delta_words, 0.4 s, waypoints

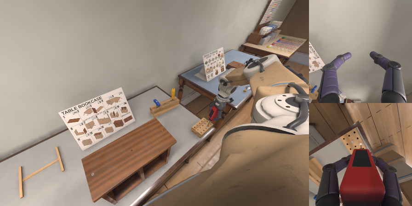R 390 626 525, -1 100 -1, 15 0 -99, 34, tips 0 -24 145, 0 27 146. L -421 99 211, -44 1 90, -2 -100 0, 47, tips 0 32 146, 0 -31 146. Base. Head -40 44. Camera 821, 0 70 72, 100 0 0

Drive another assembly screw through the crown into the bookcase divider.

R right 1 down 5 away 1 tipaway 0 close 15t500539478i500444463 L right 0 tipaway 0 close 1t500500500i500500500 B500500500 E500500
